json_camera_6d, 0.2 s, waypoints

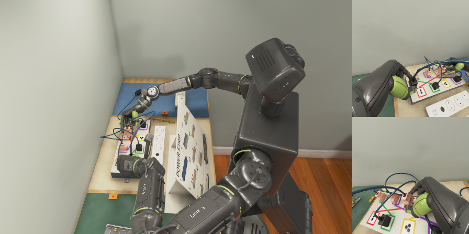R -230 66 1189, -4 98 -21, -100 -2 9, 17, tips 13 25 124, 14 68 126, 7 46 63, -10 43 55, -22 42 50. L -175 164 976, 2 7 100, 100 3 -2, 10, tips 16 -30 124, 15 -65 125, 7 -45 63, -10 -43 56, -22 -42 51. Base. Camera 1768, 1 -72 -70
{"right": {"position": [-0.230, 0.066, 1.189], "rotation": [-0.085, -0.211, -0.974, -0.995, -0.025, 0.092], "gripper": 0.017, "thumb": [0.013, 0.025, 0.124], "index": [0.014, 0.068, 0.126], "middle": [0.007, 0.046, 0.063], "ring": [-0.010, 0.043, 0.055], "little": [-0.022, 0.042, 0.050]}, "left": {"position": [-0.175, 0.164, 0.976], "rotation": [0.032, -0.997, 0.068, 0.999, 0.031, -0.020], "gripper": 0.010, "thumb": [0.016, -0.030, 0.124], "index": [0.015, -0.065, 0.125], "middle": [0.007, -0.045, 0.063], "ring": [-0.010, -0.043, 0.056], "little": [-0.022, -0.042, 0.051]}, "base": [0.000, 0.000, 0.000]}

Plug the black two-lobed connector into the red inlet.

{"right": {"position": [-0.232, 0.067, 1.190], "rotation": [-0.060, -0.227, -0.972, -0.997, -0.030, 0.069], "gripper": 0.002, "thumb": [0.016, 0.048, 0.118], "index": [0.018, 0.046, 0.119], "middle": [0.007, 0.046, 0.063], "ring": [-0.010, 0.044, 0.055], "little": [-0.021, 0.042, 0.051]}, "left": {"position": [-0.175, 0.164, 0.976], "rotation": [0.033, -0.997, 0.068, 0.999, 0.031, -0.019], "gripper": 0.000, "thumb": [0.020, -0.068, 0.106], "index": [0.023, -0.026, 0.105], "middle": [0.007, -0.045, 0.063], "ring": [-0.010, -0.044, 0.055], "little": [-0.021, -0.041, 0.051]}, "base": [0.000, 0.000, 0.000]}
